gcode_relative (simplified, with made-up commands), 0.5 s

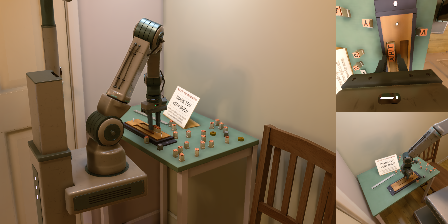R 389 263 42, 0 -1 -100, -99 -15 0, 28. Base. Camera -495 -1549 843, 44 83 -34, 88 -47 0

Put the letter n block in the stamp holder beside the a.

G91 G1 X19.7 Y-13.3 Z25.9 A-0.2 B0.6 C-4.7 S28.2
